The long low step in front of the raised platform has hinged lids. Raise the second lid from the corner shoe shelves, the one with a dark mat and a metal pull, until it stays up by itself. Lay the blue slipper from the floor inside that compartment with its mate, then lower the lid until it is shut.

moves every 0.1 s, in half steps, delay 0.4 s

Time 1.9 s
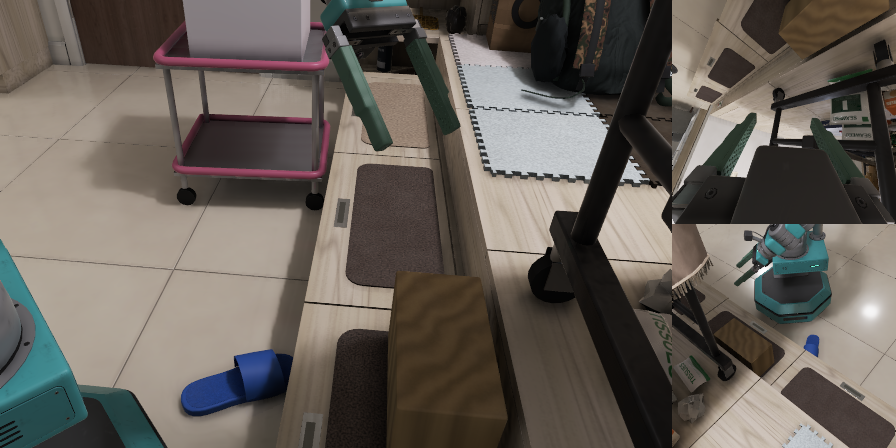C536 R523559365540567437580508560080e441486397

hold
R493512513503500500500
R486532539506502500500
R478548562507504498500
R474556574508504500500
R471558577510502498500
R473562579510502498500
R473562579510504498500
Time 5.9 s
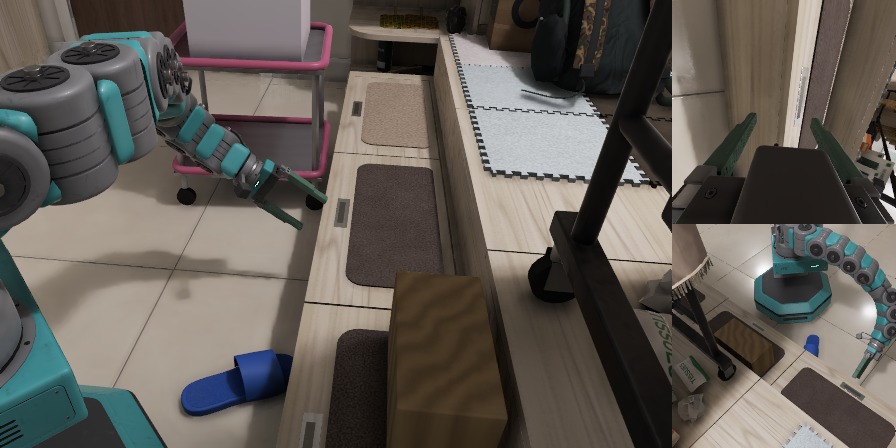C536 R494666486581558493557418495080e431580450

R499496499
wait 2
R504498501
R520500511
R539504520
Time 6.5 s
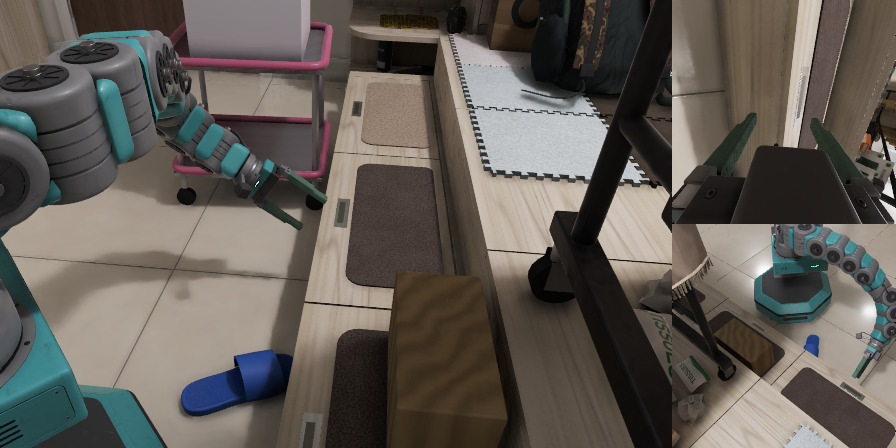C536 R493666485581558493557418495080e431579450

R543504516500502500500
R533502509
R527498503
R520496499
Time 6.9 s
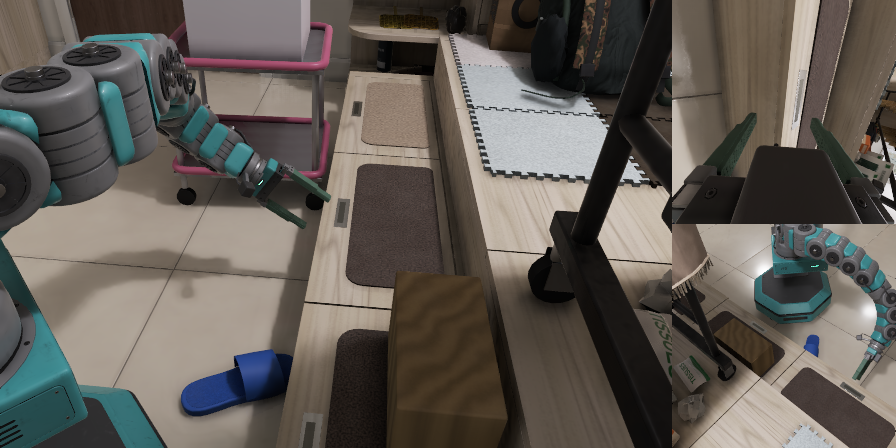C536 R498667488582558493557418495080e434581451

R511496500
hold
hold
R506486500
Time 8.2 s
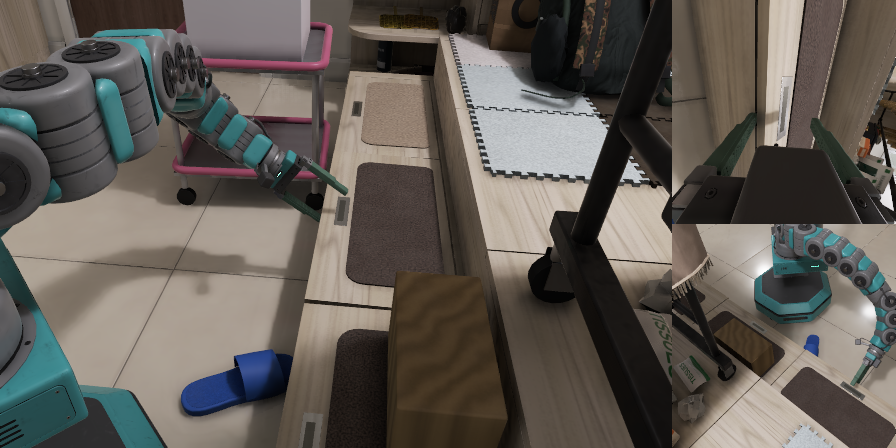C536 R504661489580560492559420495080e438574452

R547414494
R549410494
R552406494
R558408494
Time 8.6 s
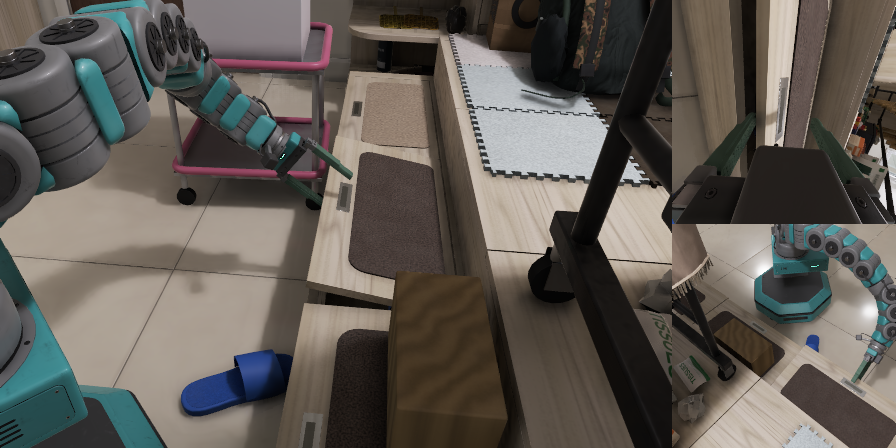C536 R507651489579560493560420495080e438566451

R565408492
R570414492
R575424491500500500500
R582430489502500507500
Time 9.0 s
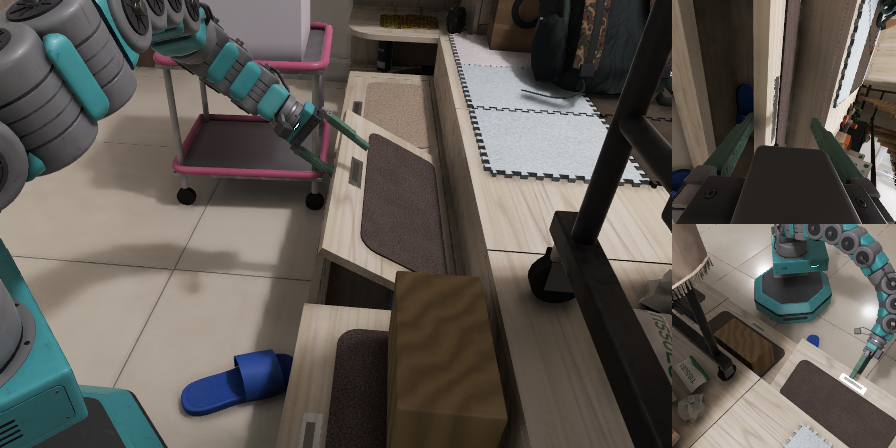C536 R516631488580559493559420495080e440549449

R587438489502500510500
R592446490502500513500
R594454490502500516500
R594460490502500513500
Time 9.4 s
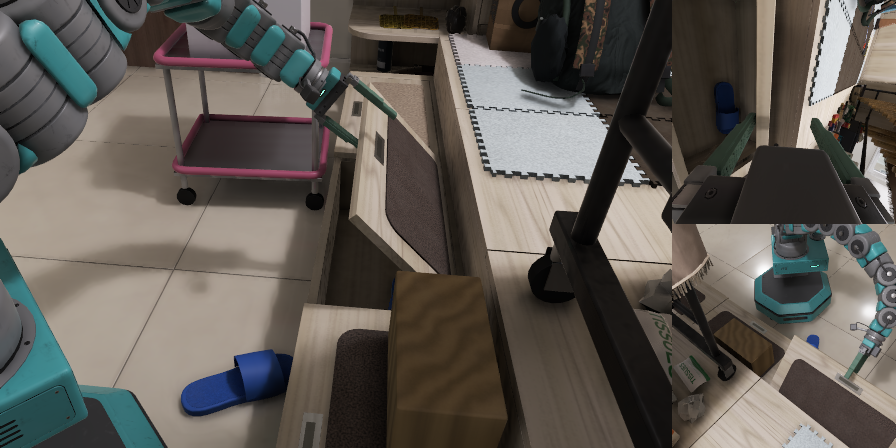C536 R527617487579561493560420495080e447540447

R590470492503500511500
R582478492502500510500
R569486491502500507500
R556492493502500504500e540558507
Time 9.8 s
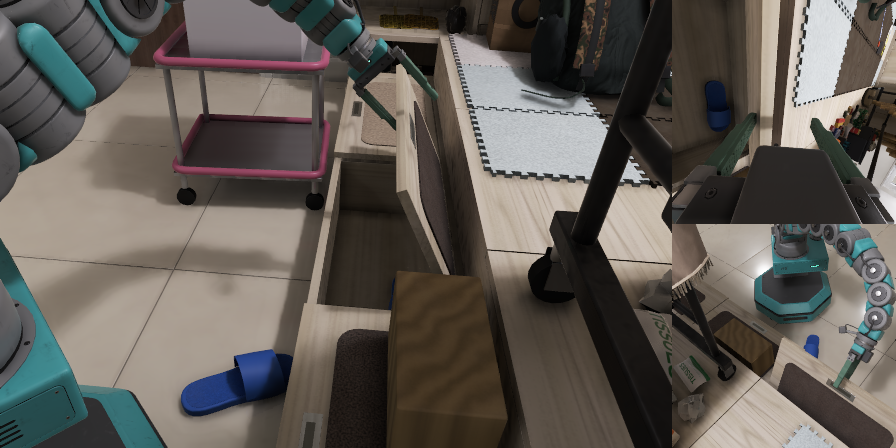C536 R547605485569572494572431494080e468533442

R535494495e520542511
Re506520508
hold
R506498497500500497500
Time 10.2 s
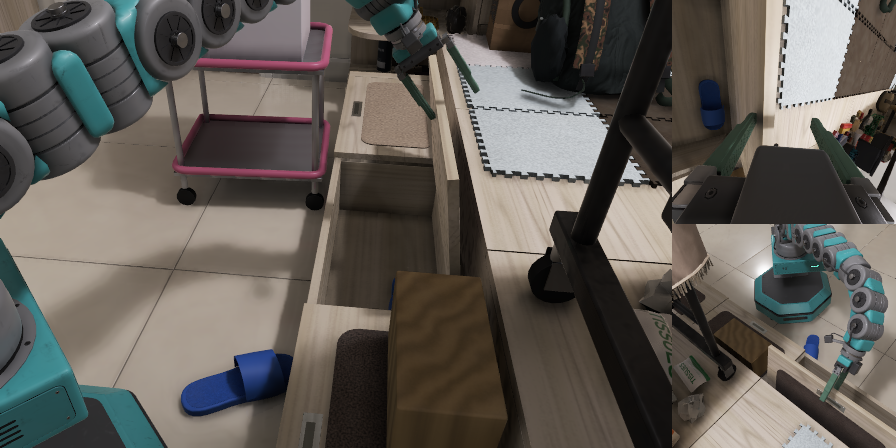C536 R561601484561579495579439493080e480541441

R506498497
hold
R501498499
R477500501503502497500
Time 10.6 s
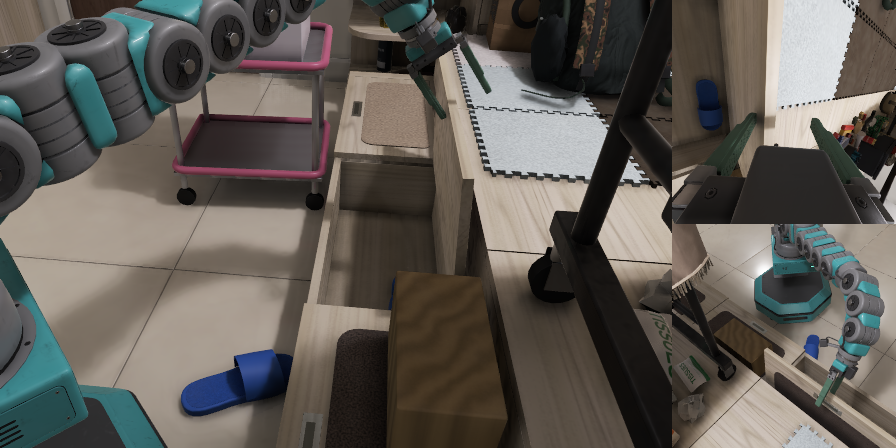C536 R564601484560579495579439493080e481543442

R448502503503506497500
R418504503504514498500
R401510500509526503500
R397518493510534504500
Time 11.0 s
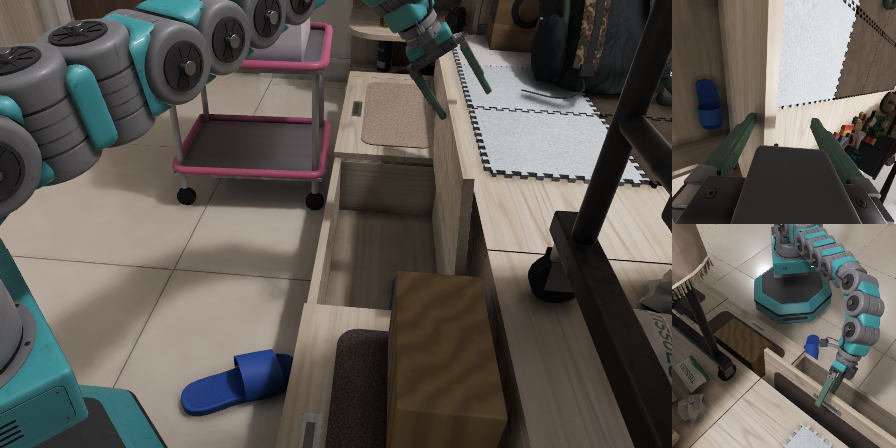C536 R564601484561579494579439493080e479540441

R396522488511536502500
R402528482511536502500
R409530477511538505500
R416534473511538505500
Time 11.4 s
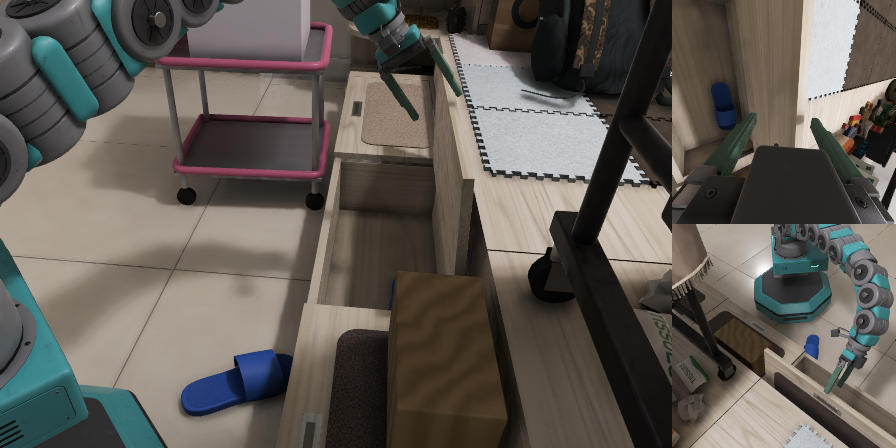C536 R545603484560579490577439479080e466531444

R423538466510538504500
R428540460510538504500
R435542458511538505500
R441542458513538504500
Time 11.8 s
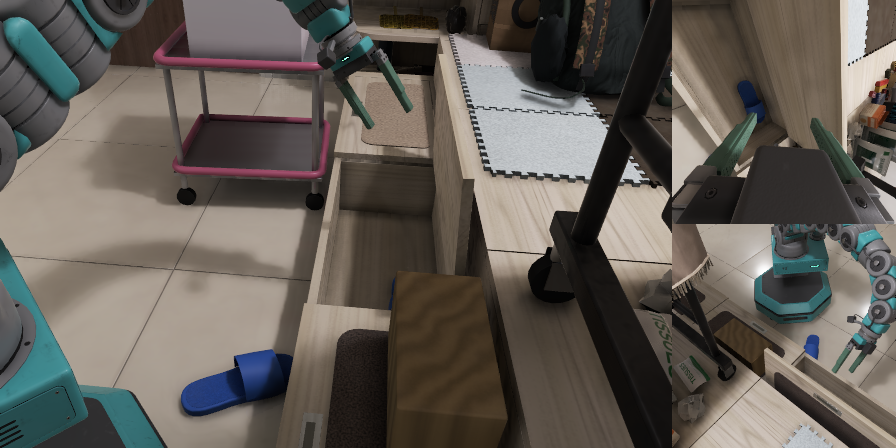C536 R525610480555581482568443453080e455527446

R448544454511536502500
R455544455513536504500
R457546452511536505500
R462544450510536504500
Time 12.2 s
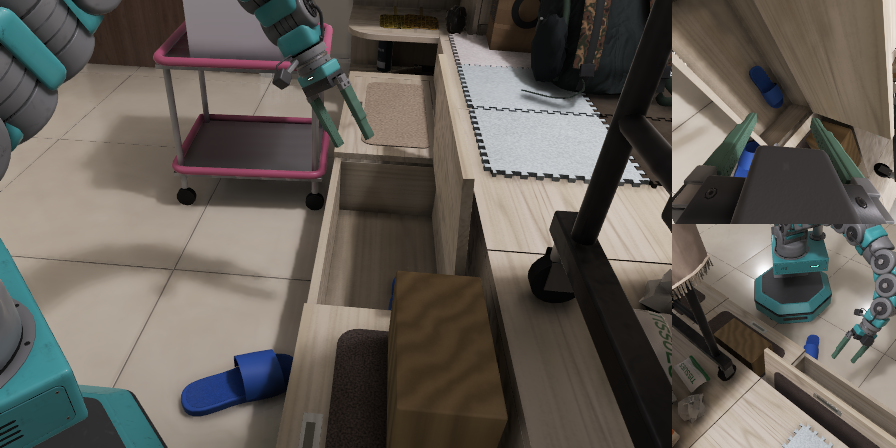C536 R509619471547584474553449432080e449526445

R464544450510536504500
R469544451511536502500
R470542453511536502500
R470540453511536502500e509510487
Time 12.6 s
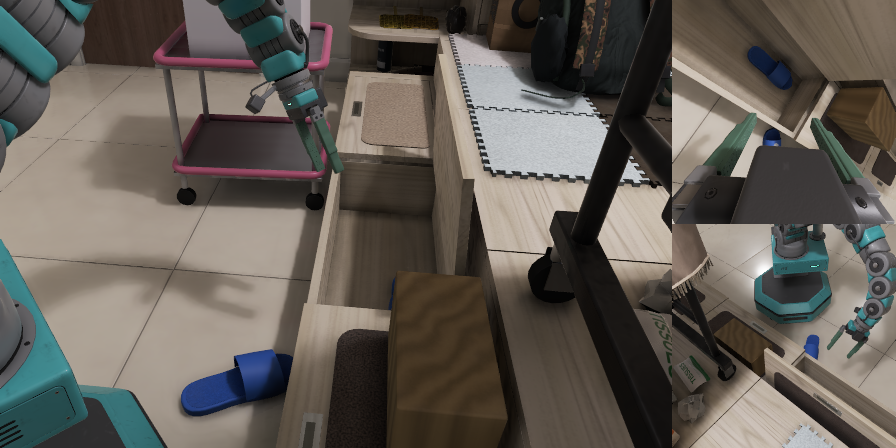C536 R499629461539587471533457416080e448527443

R472538457513536504500
R473538456513536504500
R473540456513536504500
R473538458511536502500
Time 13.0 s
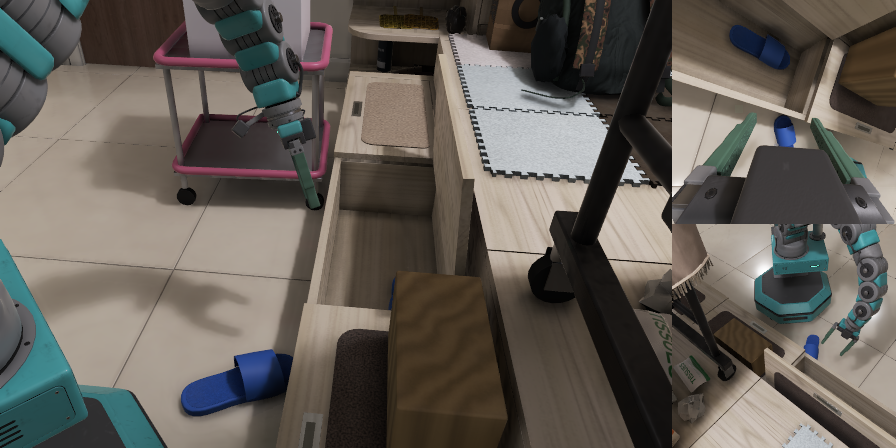C536 R492639451529590469508465407080e450529440

R473538458511536502500
R475536460511536502500
R475536463511536502500
R473538461511536502500
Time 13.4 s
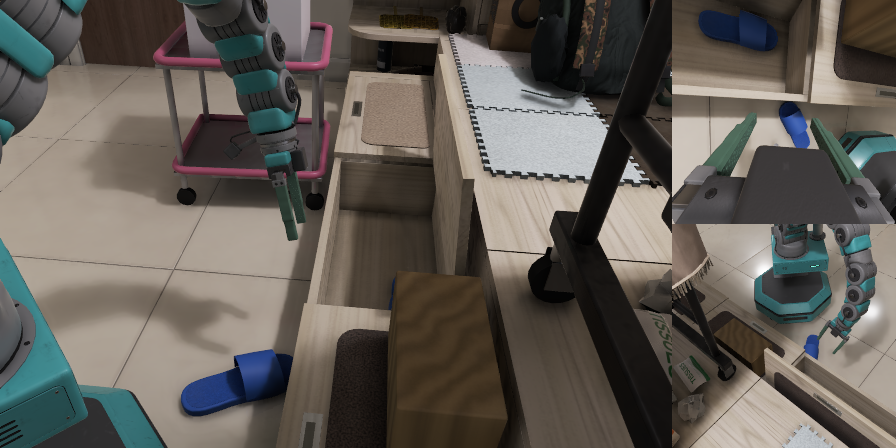C536 R486648441519594471483474405080e454531436

R476538464513536504500
R478538465513536504500
R478540465511534502500
R479538470511534502500
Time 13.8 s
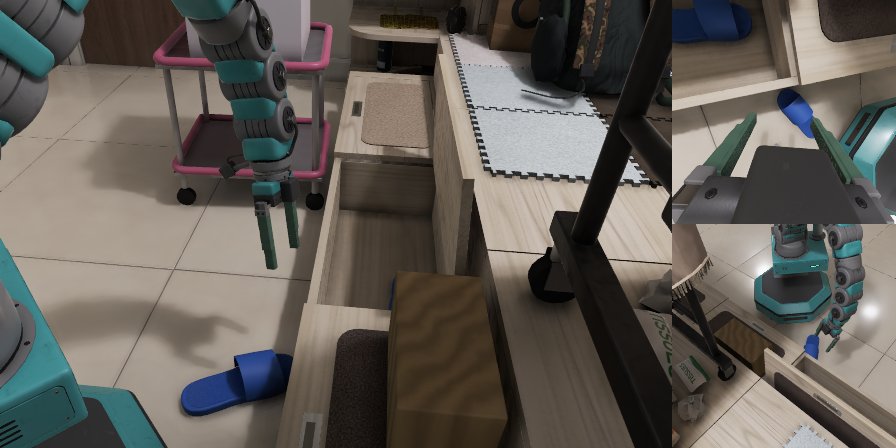C536 R481656434511596474460480410080e456533433

R481538471513536501500
R479540470513536501500
R482540475511536502500
R484540476511536502500
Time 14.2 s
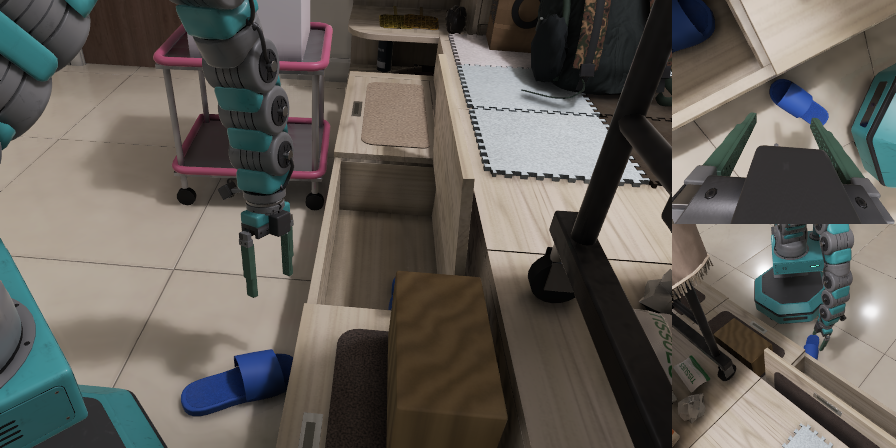C536 R475666425503598482435488425080e463539427

R484540474511536502500
R485542475511528502500
R485544475507516501500
R487532479503508500500
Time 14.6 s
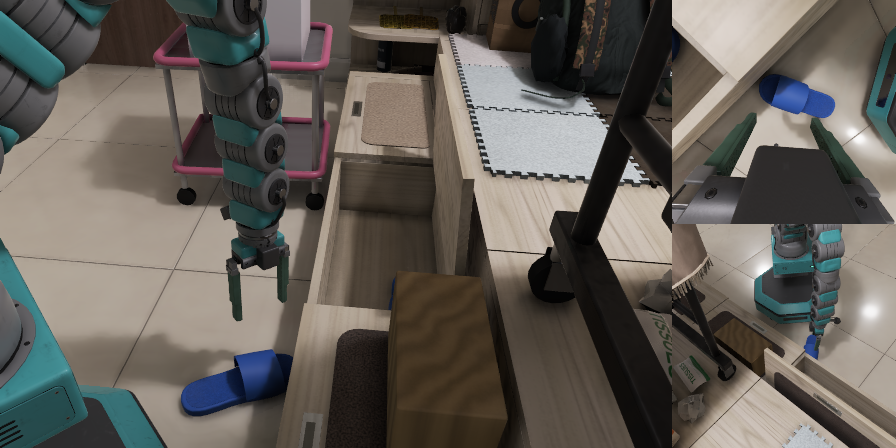C536 R471676419497599490417492445080e469546421

R494512492
hold
hold
R503516500
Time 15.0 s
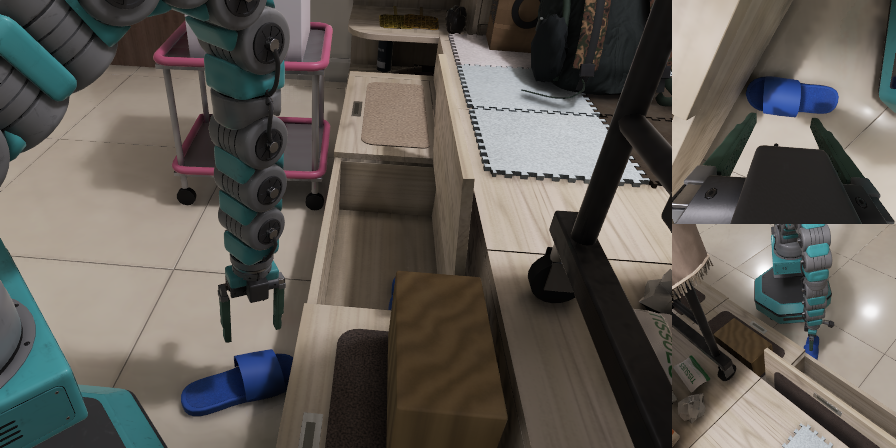C536 R468684414495600497409494459080e474553417

R507534498
R508544497500498500500
R508544500
R511542502
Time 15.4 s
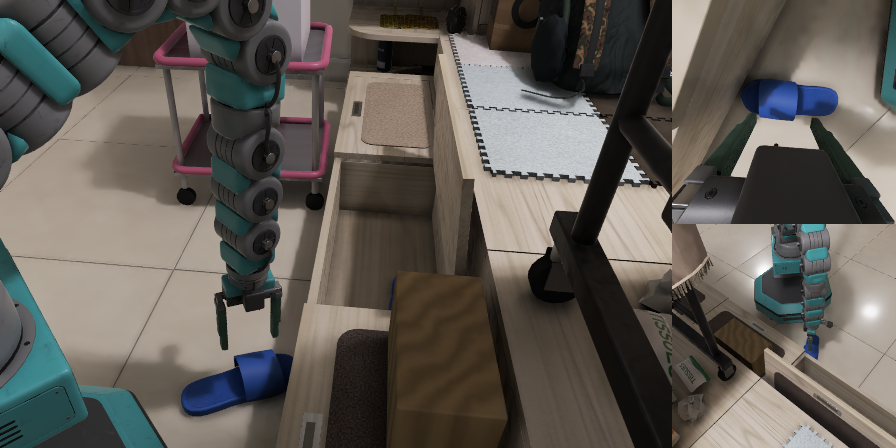C536 R467686413495600498408495461080e474555417

R513538507
R506536503
R497530497
R496524499
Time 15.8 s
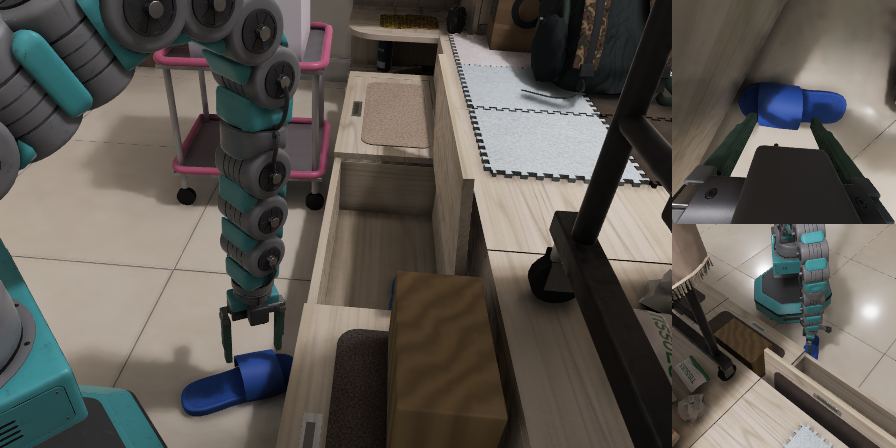C536 R469696413495600497409494460080e478566418

R496518499
R497510497
R499502499
hold
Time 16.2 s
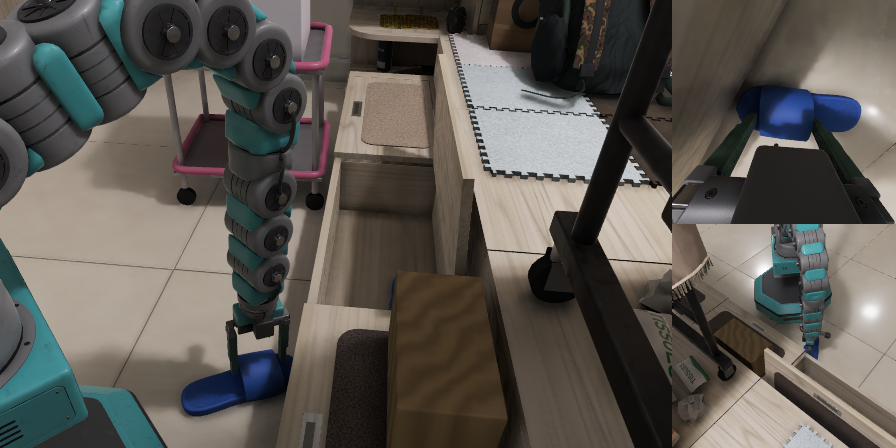C536 R470703414495600497409494460080e479572419

R500498500500500500466
hold
hold
hold
hold
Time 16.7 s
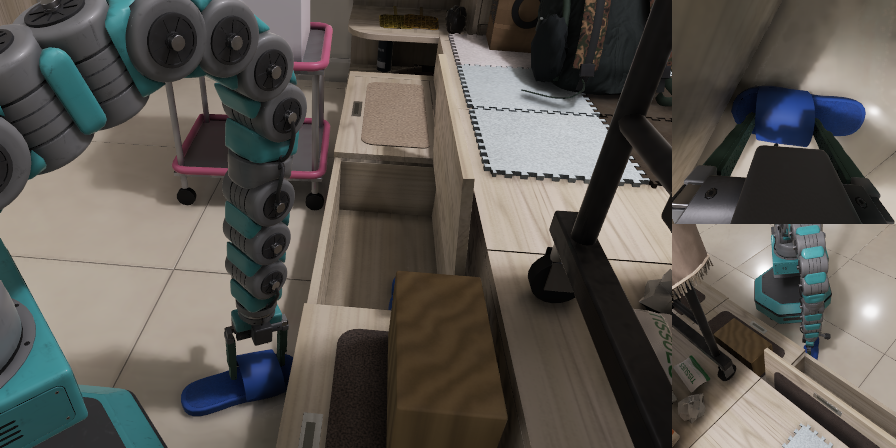C536 R470706413495600497409495460080e478575419

hold
hold
R500500500
hold
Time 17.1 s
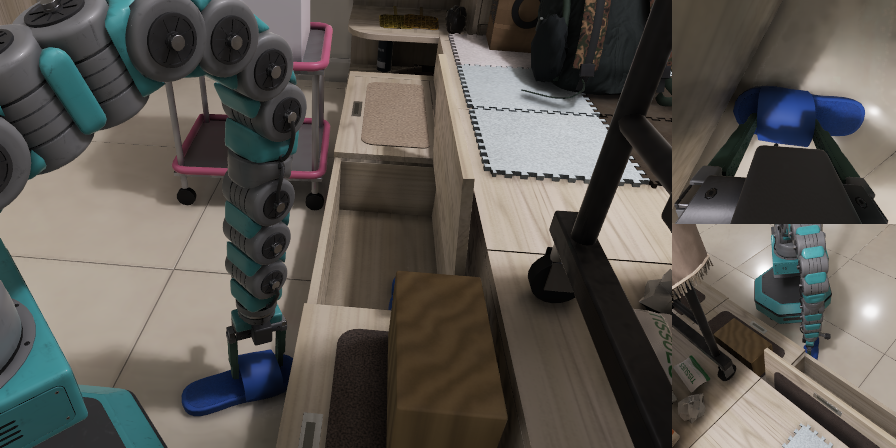C536 R470706413495600497409495460071e478575419

hold
hold
hold
R492466500500498500500
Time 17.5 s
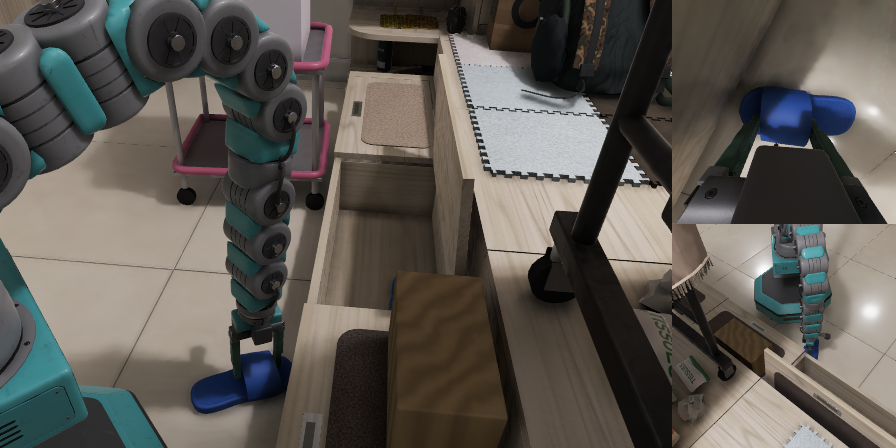C536 R470706413495600497409494460063e479575419

R483430501500494503500
R483408501495484509500
R486402500489474514500
R494396503489468517500
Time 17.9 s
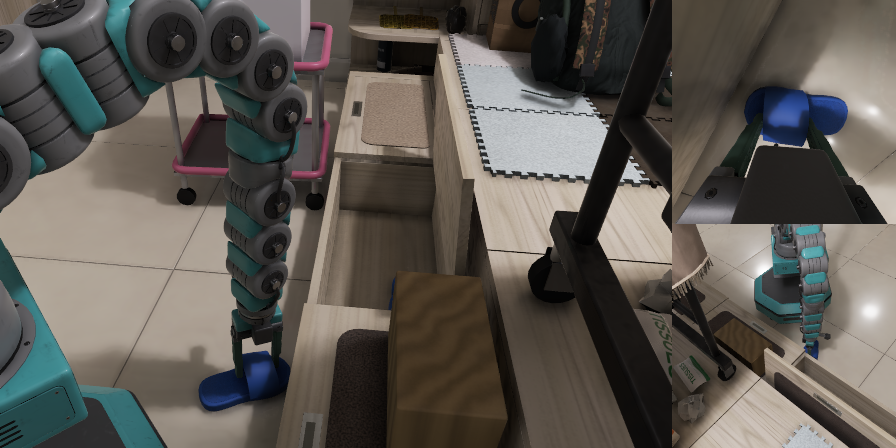C536 R469705413495600497409494460057e479575419

R502392507492466517500
R515394519495466514492
R526400530498464511500
R544412547502466507500
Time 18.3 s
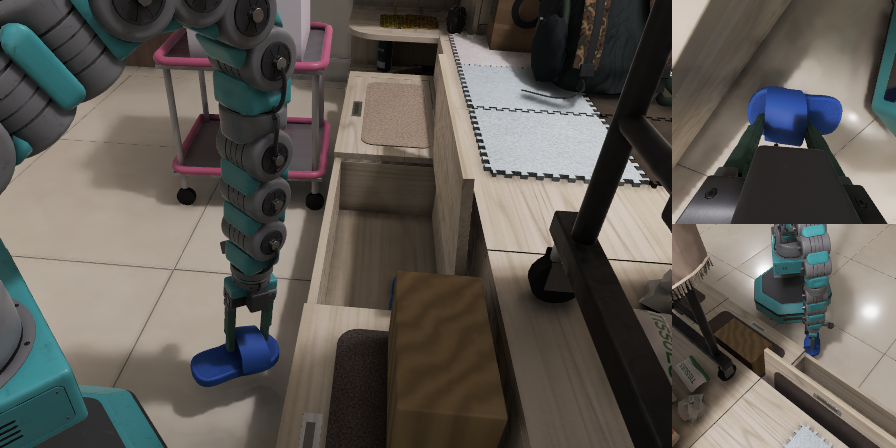C536 R466682414487599490418484445053e475552418

R558428560504466504500e517456497
R567450566506466503500e523478505
R579466571508468500500
R582480574508468497504
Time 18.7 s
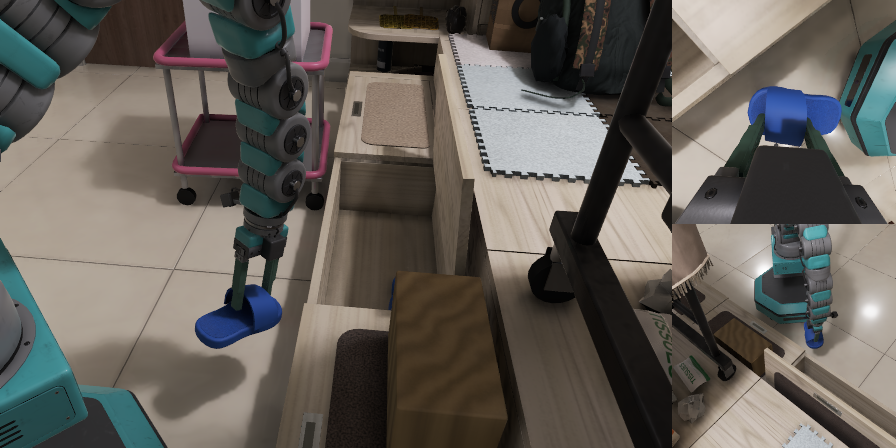C536 R472661420483597485437477426052e475534416

R583488575510466495500
R584492577511468494500
R583496575511468491500
R585500579512468487500
